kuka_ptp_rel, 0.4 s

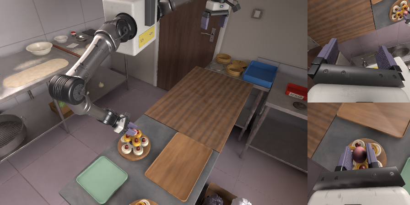R joints 17 79 -106 115 -81 -50 -45, 189 -377 950, 75 32 -57, 39 -92 0, 34. L joints 114 16 -86 96 -66 96 40, 449 -8 1462, 0 -2 -100, -68 -74 2, 94. Torso joints 571. Base. Camera 563 -977 1740, -30 71 -64, 91 41 3

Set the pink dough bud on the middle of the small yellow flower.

R: PTP_REL {A1 -0.36, A2 -0.88, A3 0.03, A4 -0.96, A5 -0.11, A6 -0.34, A7 0.20}
R: GRIP(32.0)
